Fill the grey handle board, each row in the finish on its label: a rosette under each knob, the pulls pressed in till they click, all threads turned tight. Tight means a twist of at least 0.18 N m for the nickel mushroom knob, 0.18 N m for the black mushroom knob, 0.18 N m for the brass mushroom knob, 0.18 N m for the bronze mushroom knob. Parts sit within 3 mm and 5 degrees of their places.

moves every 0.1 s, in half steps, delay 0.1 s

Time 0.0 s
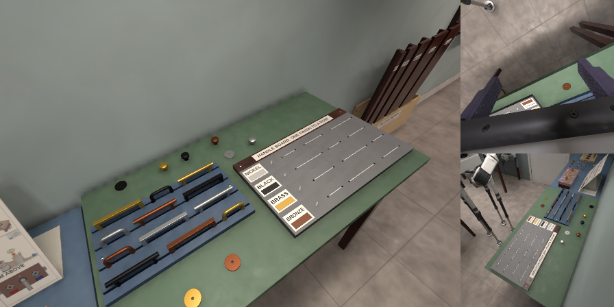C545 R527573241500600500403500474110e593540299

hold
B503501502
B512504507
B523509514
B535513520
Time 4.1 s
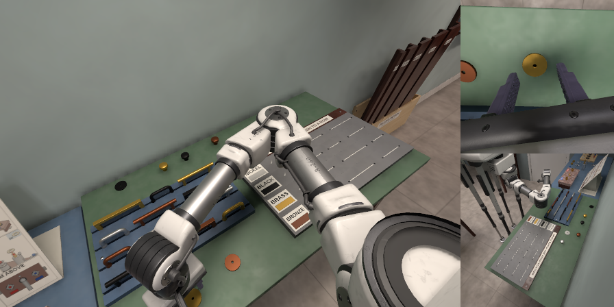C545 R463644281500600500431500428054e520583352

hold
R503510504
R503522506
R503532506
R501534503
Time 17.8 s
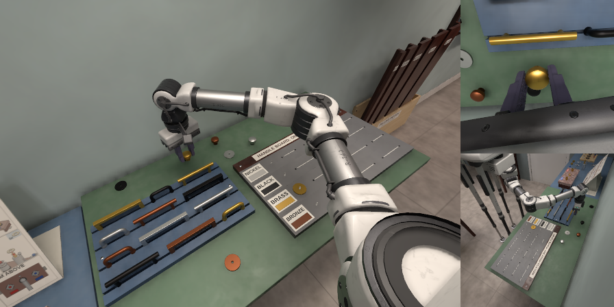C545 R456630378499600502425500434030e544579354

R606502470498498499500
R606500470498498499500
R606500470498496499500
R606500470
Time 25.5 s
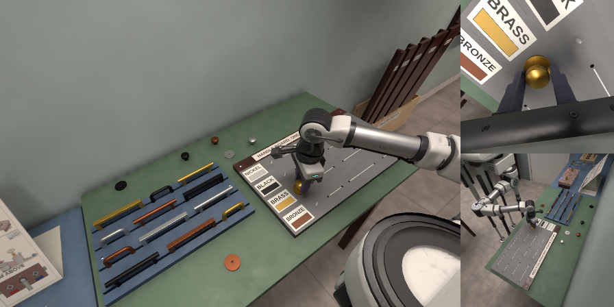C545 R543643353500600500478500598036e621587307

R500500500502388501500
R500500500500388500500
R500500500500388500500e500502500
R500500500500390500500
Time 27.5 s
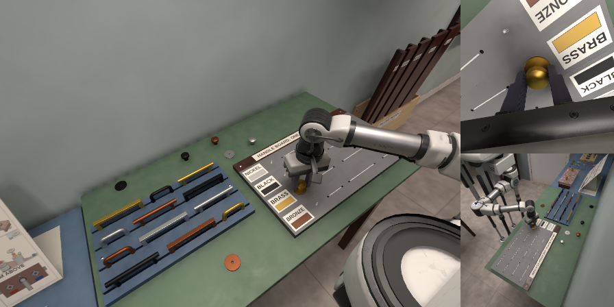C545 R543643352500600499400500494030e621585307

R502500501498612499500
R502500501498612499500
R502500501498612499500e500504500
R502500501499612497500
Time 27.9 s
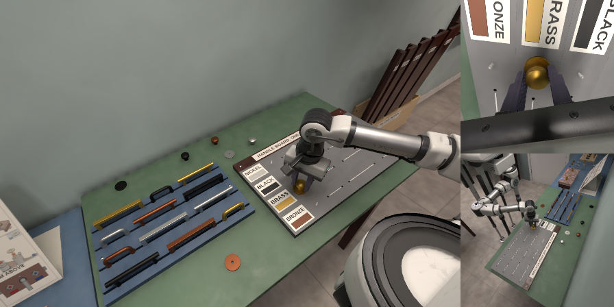C545 R543643352499600499429500570030e621586307

R502500501499612497500e499506502
R503500499498612499500
R503500499498612499500
R503500499496612498500e498504504
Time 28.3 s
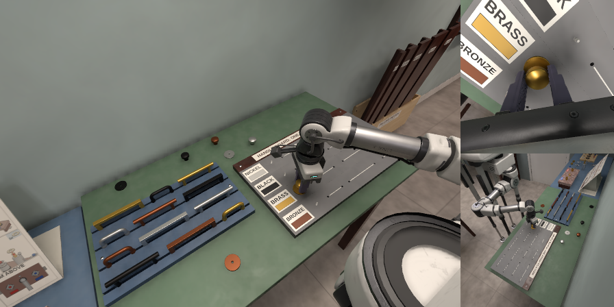C545 R543643353499600500504500600030e621588306

R503500499496610498500
R503500499497610501500e498512499
R503500499497612501500
R503498499497612501500
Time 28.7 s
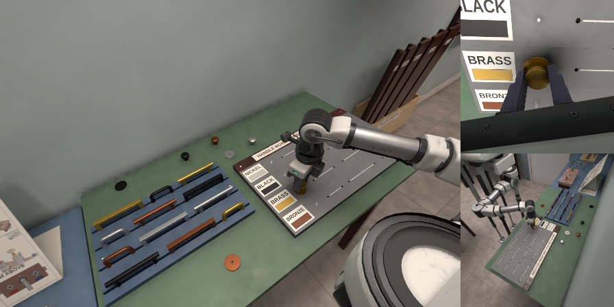C545 R543643353500600501576500564030e621589307

R503498499497612501500
R501498498497612501500e501512498
R501498498497612501500
R501498498497612501500
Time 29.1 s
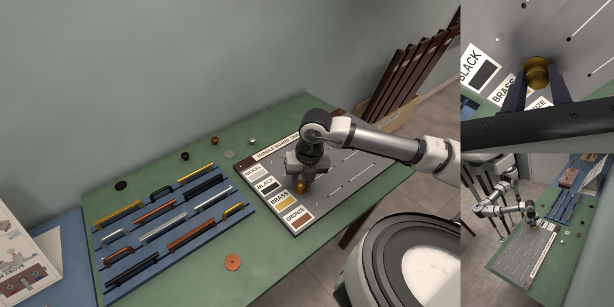C545 R543643353500600500599500486030e621590307

R501498498497612501500e498512499
R501498498498612499500
R501498498498612499500
R501498498498612499500
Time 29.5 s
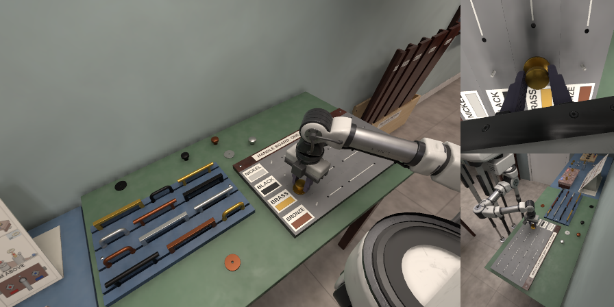C545 R543643353500600500556500417030e621593307

R501498498498610499500e497512501
R500498500498596499510
R500498500498520499507
R500498500498436499500
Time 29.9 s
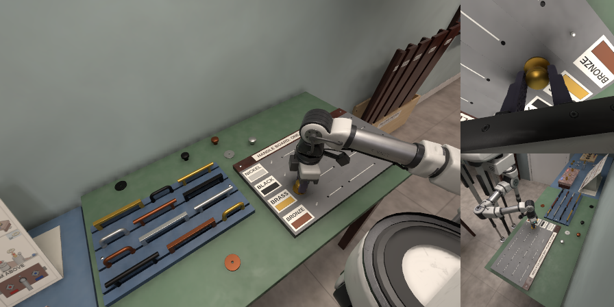C545 R543643353500600500489500401030e620595306

R500498500500396500500
R500500500500388500500
R500500500500388500500e499496502
R500500500500388500500
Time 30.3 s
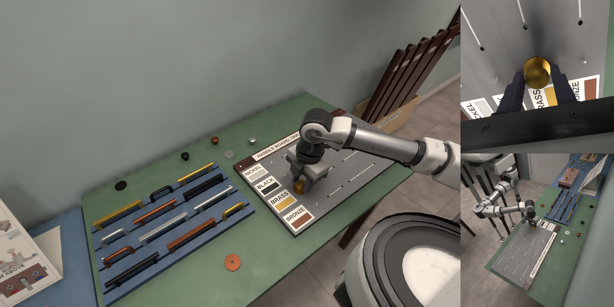C545 R543643353500600500560500420037e621592306

R500500500500388500500
R501500498500390500500
R501500498500390500500
R500500500502388501500e501498498
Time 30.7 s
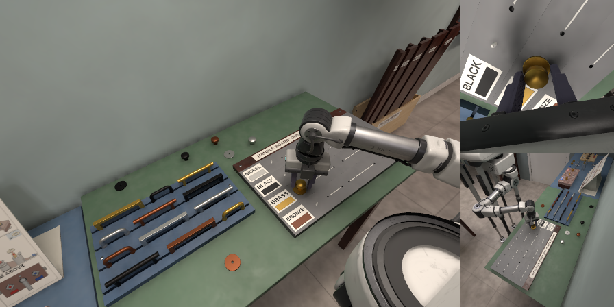C545 R543643352500600499599500490037e621590307

R499500502502388501500
R500500500500388500500
R500500500500388500500
R500500500502390501500
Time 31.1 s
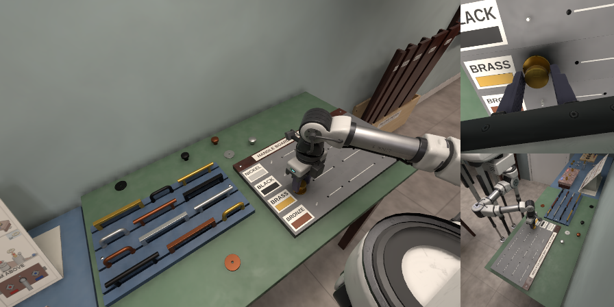C545 R543643353500600499574500567037e621589307

R500500500502390501500e501498498
R500500500500388500500
R500500500500388500500
R500500500500388500500
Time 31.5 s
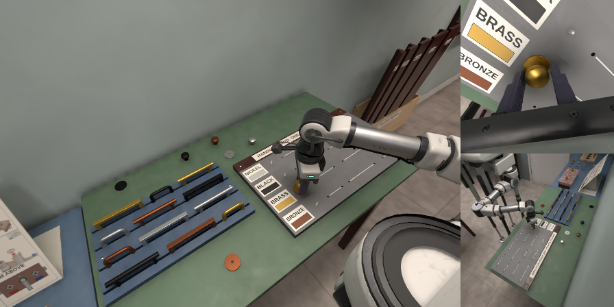C545 R543643353500600500500500600037e621588307

R500500500500390500500
R500500500500390500500e500504500
R500500500499388502500
R500500500501388503500
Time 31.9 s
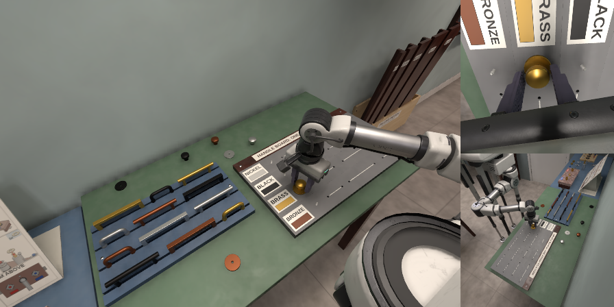C545 R543643353500600499426500567037e621587307

R500500500502388501500
R500500500503388499500
R500500500500390500500
R500500500500390500500e499498502
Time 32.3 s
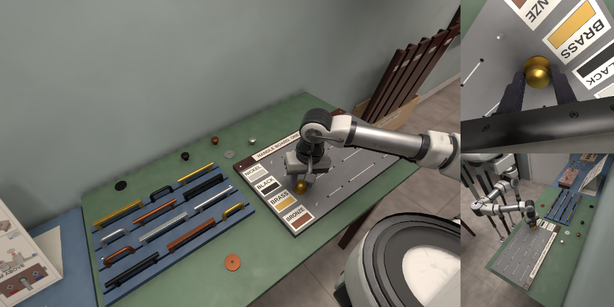C545 R543643353500600500401500490037e621585307

R500500500500388500500
R500500500502396501500
R500500500502436501500
R500500500500476500500
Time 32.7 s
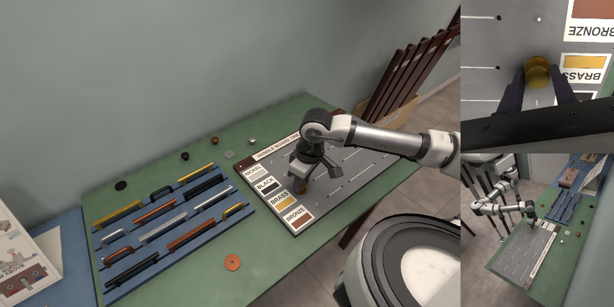C545 R543643353499600500435499424037e621584307

R500500500
hold
R500500500500508500482
R500500500500548500500
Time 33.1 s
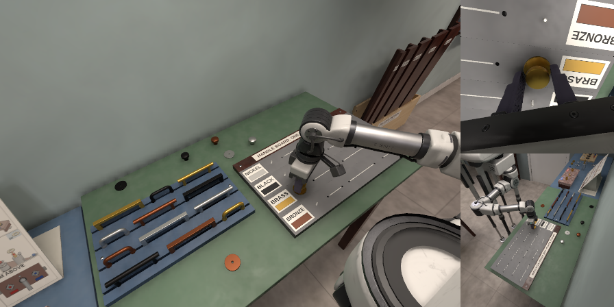C545 R543643353500600499438499421037e621584307

R500500500500588500486e497508501
R500500500498608499500
R500500500498612499500
R500500500498612499500e500508500
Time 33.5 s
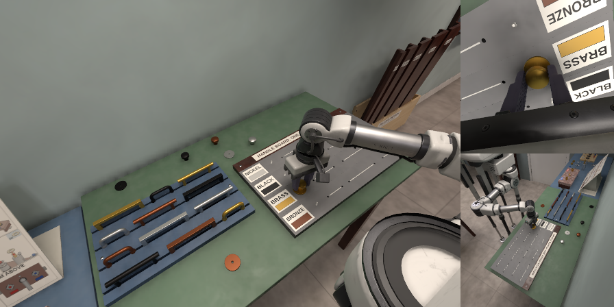C545 R543643353500600499403500474030e621585307

R500500500500612500500
R502500501500612500500
R502500501498610499500
R502500501498610499500
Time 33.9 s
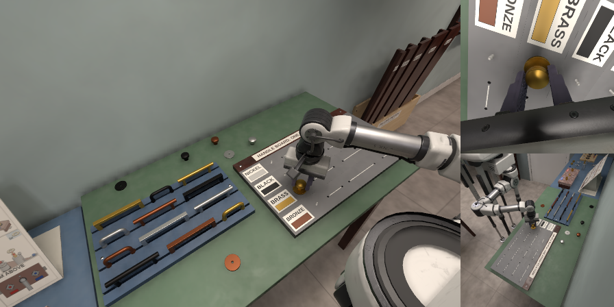C545 R543643353499600500416500554030e621586307

R502500501498612499500e500508500
R502500501499612497500
R503500499498612499500
R503500499496612498500e499506502
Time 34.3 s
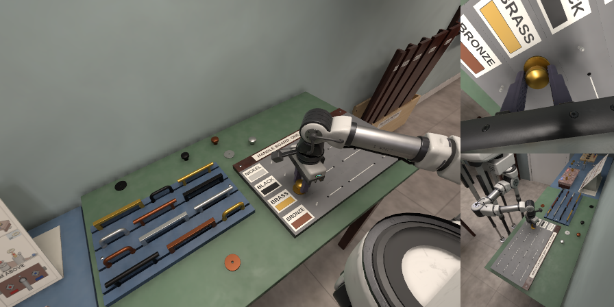C545 R543643353499600500483500599030e621587306

R503500499496612498500
R503500499496612498500
R503500499498606499500e500506500
R503500499497580501500
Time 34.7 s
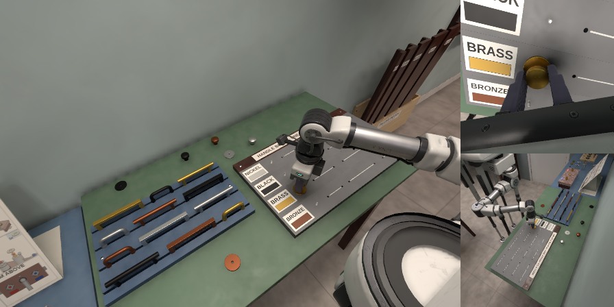C545 R543643353500600500562500579030e621588307

R503498499497554501500
R503498499497540501500
R503498499498536499500
R503498499498536499500
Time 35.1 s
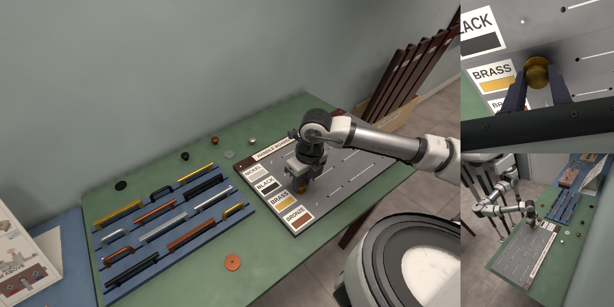C545 R543643353500600500588500548030e621589307

R503498499498542499500
R503498499498568499500e501512498
R503498499500596500500
R501498498500608500500
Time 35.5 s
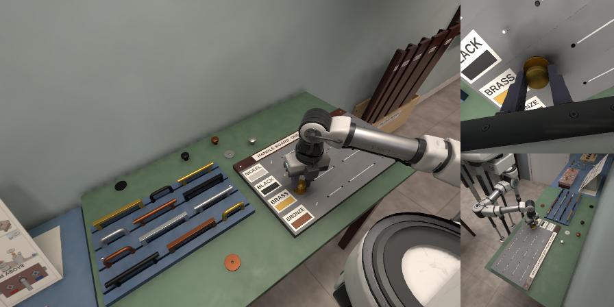C545 R543643353500600500600500506030e621590307

R501498498498610499500
R501498498497612501500
R501498498497612501500e498514499
R503498499498612499500
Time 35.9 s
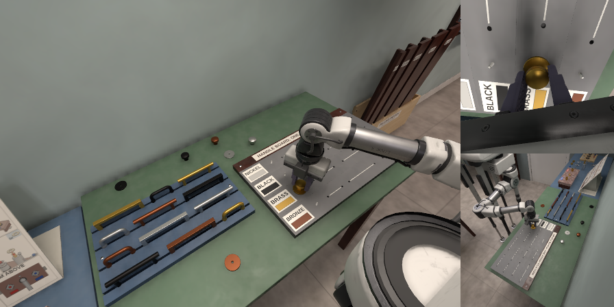C545 R543643353500600500572500430030e621591307

R503498499498612499500
R501498498498612499500e496508503
R500498500498596499510
R500498500498518499506
